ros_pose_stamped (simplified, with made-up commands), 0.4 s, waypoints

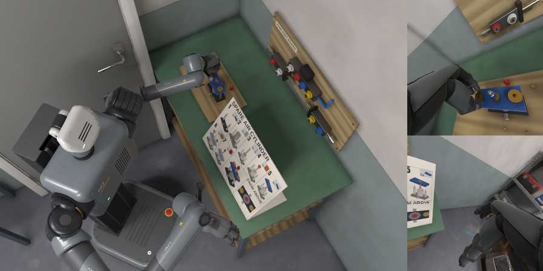R 505 2 296, 0 0 -100, 100 0 0, 96, tips 17 -13 122, 29 106 124, 6 107 125, -18 107 121. L 180 667 120, 0 1 -100, -20 -98 0, 19, tips 16 -29 123, 25 -63 125, 6 -65 124, -13 -40 66. Camera 621 -265 1745, -20 35 -91, 91 41 -4
right_pose: {position: {x: 0.5050, y: 0.0021, z: 0.2955}, orientation: {x: 0.707, y: 0.707, z: 0.000, w: 0.000}}
right_gripper: {position: 0.0960}
right_thumb: {thumb_x: 0.0168, thumb_y: -0.0127, thumb_z: 0.1219}
right_index: {index_x: 0.0291, index_y: 0.1059, index_z: 0.1235}
right_middle: {middle_x: 0.0056, middle_y: 0.1070, middle_z: 0.1246}
right_ring: {ring_x: -0.0180, ring_y: 0.1068, ring_z: 0.1211}
left_pose: {position: {x: 0.1796, y: 0.6670, z: 0.1199}, orientation: {x: -0.995, y: 0.101, z: 0.000, w: 0.003}}
left_gripper: {position: 0.0190}
left_thumb: {thumb_x: 0.0165, thumb_y: -0.0286, thumb_z: 0.1231}
left_index: {index_x: 0.0250, index_y: -0.0633, index_z: 0.1245}
left_middle: {middle_x: 0.0056, middle_y: -0.0650, middle_z: 0.1243}
left_ring: {ring_x: -0.0131, ring_y: -0.0401, ring_z: 0.0665}

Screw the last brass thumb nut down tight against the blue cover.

right_pose: {position: {x: 0.5050, y: 0.0022, z: 0.2955}, orientation: {x: 0.707, y: 0.707, z: 0.000, w: 0.000}}
left_gripper: {position: 0.0096}
left_thumb: {thumb_x: 0.0165, thumb_y: -0.0315, thumb_z: 0.1231}
left_index: {index_x: 0.0248, index_y: -0.0587, index_z: 0.1245}
left_middle: {middle_x: 0.0056, middle_y: -0.0595, middle_z: 0.1244}
left_ring: {ring_x: -0.0131, ring_y: -0.0402, ring_z: 0.0659}
